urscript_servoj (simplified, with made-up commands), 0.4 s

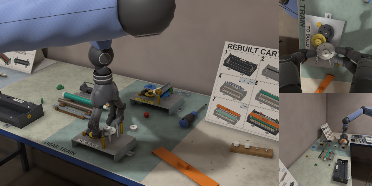R joints 104 48 -117 127 -71 -2 142, 591 -251 61, 0 0 -100, 91 41 0, 48, tips 0 -36 161, 15 35 161, -15 34 160. Torso joints 697. Base. Camera 30 -1209 727, 53 73 -44, 80 -60 -4
servoj([1.8167, 0.8390, -2.0494, 2.2114, -1.2403, -0.0423, 2.4704])
rq_move(174)
set_thumb([0.000, -0.036, 0.161])
set_index([0.015, 0.035, 0.161])
set_middle([-0.015, 0.034, 0.160])
set_torso([0.697])
set_base([0.000, 0.000, 0.0000])

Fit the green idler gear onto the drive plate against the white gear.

servoj([1.9339, 0.7719, -2.0525, 2.2365, -1.2418, 0.0583, 2.4913])
rq_move(192)
set_thumb([0.000, -0.032, 0.159])
set_index([0.015, 0.031, 0.160])
set_middle([-0.015, 0.029, 0.160])
set_torso([0.698])
set_base([0.000, 0.000, 0.0011])
